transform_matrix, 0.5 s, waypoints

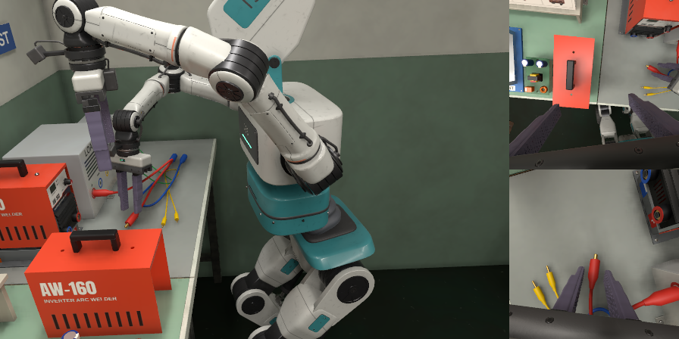R 482 -116 834, 11 14 -98, 78 -62 0, 37. L 478 175 1146, 0 0 -100, 0 -100 0, 128. Base. Camera 372 995 1484, -21 -86 -46, -97 25 -4
right matrix: 0.614 0.782 0.109 0.482 0.769 -0.624 0.138 -0.116 0.176 -0.001 -0.984 0.834; gripper: 0.037
left matrix: 1.000 0.001 0.000 0.478 0.001 -1.000 0.000 0.175 0.000 0.000 -1.000 1.146; gripper: 0.128
base: 0.000 0.000 0.000

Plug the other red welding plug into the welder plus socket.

right matrix: 0.610 0.781 0.133 0.485 0.764 -0.624 0.163 -0.111 0.210 0.003 -0.978 0.799; gripper: 0.032
